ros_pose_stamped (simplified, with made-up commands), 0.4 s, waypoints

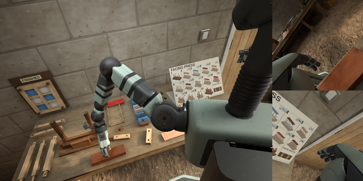R 578 -206 327, 1 0 -100, 100 0 1, 81, tips 13 -10 103, 18 89 104, 3 90 105, -11 90 102. L 47 534 79, 1 -1 -100, 87 50 1, 64, tips 13 -1 104, 20 -78 105, 6 -77 105, -8 -34 56. Base. Camera -283 196 779, 75 25 -61, 23 -97 -12
right_pose: {position: {x: 0.5779, y: -0.2058, z: 0.3268}, orientation: {x: 0.707, y: 0.707, z: 0.001, w: 0.003}}
right_gripper: {position: 0.0806}
right_thumb: {thumb_x: 0.0125, thumb_y: -0.0103, thumb_z: 0.1033}
right_index: {index_x: 0.0178, index_y: 0.0890, index_z: 0.1043}
right_middle: {middle_x: 0.0033, middle_y: 0.0896, middle_z: 0.1053}
right_ring: {ring_x: -0.0106, ring_y: 0.0899, ring_z: 0.1022}
left_pose: {position: {x: 0.0466, y: 0.5344, z: 0.0788}, orientation: {x: 0.501, y: 0.865, z: 0.001, w: 0.007}}
left_gripper: {position: 0.0642}
left_thumb: {thumb_x: 0.0128, thumb_y: -0.0007, thumb_z: 0.1044}
left_index: {index_x: 0.0200, index_y: -0.0778, index_z: 0.1053}
left_middle: {middle_x: 0.0058, middle_y: -0.0771, middle_z: 0.1054}
left_ring: {ring_x: -0.0085, ring_y: -0.0338, ring_z: 0.0555}
base: {forward: 0.0000, left: 0.0000, turn_left: 0.000}

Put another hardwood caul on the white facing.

right_pose: {position: {x: 0.5782, y: -0.2070, z: 0.3264}, orientation: {x: 0.707, y: 0.707, z: 0.001, w: 0.003}}
left_pose: {position: {x: 0.0486, y: 0.5353, z: 0.0286}, orientation: {x: 0.497, y: 0.868, z: 0.001, w: 0.006}}
left_thumb: {thumb_x: 0.0130, thumb_y: -0.0006, thumb_z: 0.1044}
left_index: {index_x: 0.0200, index_y: -0.0780, index_z: 0.1053}
left_middle: {middle_x: 0.0057, middle_y: -0.0773, middle_z: 0.1054}
left_ring: {ring_x: -0.0084, ring_y: -0.0338, ring_z: 0.0556}
